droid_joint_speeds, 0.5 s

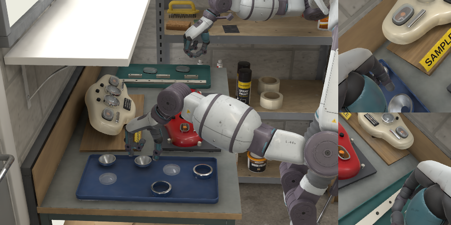R joints -9 50 11 125 54 -62 -6, 464 -390 119, 0 0 -100, 91 42 0, 0, tips 24 48 133, 28 65 135, 9 54 86. L joints 21 37 -17 109 31 -66 11, 622 268 54, 0 1 -100, -96 26 1, 40, tips 21 -16 153, 22 -100 155, 9 -54 93. Torso joints 539. Base. Camera 451 1592 925, 6 -88 -48, -100 -6 -1

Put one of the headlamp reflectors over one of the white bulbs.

[0.00, 0.00, 0.00, 0.00, 0.00, 0.00, 0.00, 1.00, 0.000, 0.000, 0.000, 0.000, 0.000, 0.000, 0.000, 0.000, 0.000, -0.01, -0.02, -0.01, -0.05, -0.02, 0.06, -0.02, 0.66, 0.000, 0.000, 0.000, 0.000, 0.000, 0.000, 0.000, 0.000, 0.000, 0.000, 0.000, 0.000, 0.000]
